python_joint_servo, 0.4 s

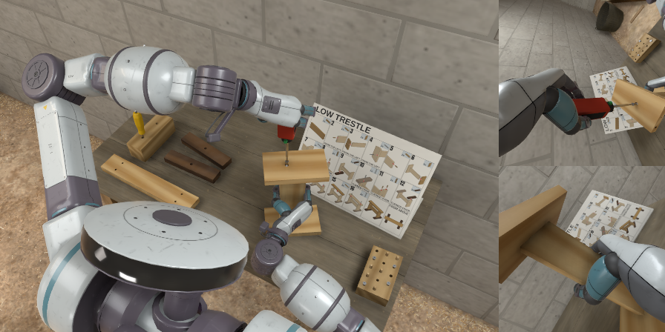R joints 64 31 -73 125 137 78 -12, 663 55 152, 75 66 -1, 66 -75 -1, 25, tips 21 28 150, 30 81 151, 5 66 151. L joints 147 49 -82 129 77 -65 -2, 616 43 495, 69 16 -70, -23 97 -1, 35, tips 24 -29 153, 31 -84 155, 6 -84 154. Torso joints 409. Base. Camera -73 -300 1222, 53 36 -77, 51 -86 -4
right.servo_j([1.123, 0.548, -1.271, 2.189, 2.388, 1.358, -0.218])
right.gripper.move(0.025)
right.move_thumb(0.021, 0.028, 0.150)
right.move_index(0.030, 0.081, 0.151)
right.move_middle(0.005, 0.066, 0.151)
left.servo_j([2.565, 0.860, -1.434, 2.256, 1.350, -1.132, -0.030])
left.gripper.move(0.035)
left.move_thumb(0.024, -0.029, 0.153)
left.move_index(0.031, -0.084, 0.155)
left.move_middle(0.006, -0.084, 0.154)
torso.move(0.409)
base.move(0.000, 0.000, 0.000)

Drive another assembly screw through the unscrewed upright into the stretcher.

right.servo_j([1.126, 0.548, -1.273, 2.189, 2.389, 1.358, -0.224])
right.gripper.move(0.011)
right.move_thumb(0.025, 0.071, 0.136)
right.move_index(0.030, 0.065, 0.148)
right.move_middle(0.006, 0.057, 0.147)
left.servo_j([2.552, 0.868, -1.434, 2.260, 1.352, -1.114, -0.044])
left.gripper.move(0.020)
left.move_thumb(0.027, -0.080, 0.132)
left.move_index(0.029, -0.051, 0.142)
left.move_middle(0.006, -0.065, 0.146)
